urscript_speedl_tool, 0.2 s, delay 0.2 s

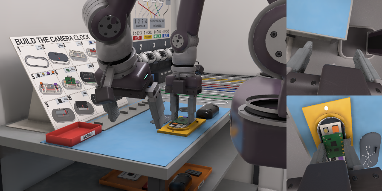R 116 277 1031, 0 100 0, -89 0 46, 41. L -15 189 708, 22 87 45, 89 1 -45, 94. Base. Camera 1089, 0 20 98, 100 0 0

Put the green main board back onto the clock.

speedl(in_tool([-0.001, -0.005, 0.007, 0.00, 0.00, 0.00]), a=5) # right
rq_move(106) # right
speedl(in_tool([0.000, 0.000, 0.000, 0.00, 0.00, 0.00]), a=5) # left
rq_move(0) # left
set_base([0.000, 0.000, 0.00])
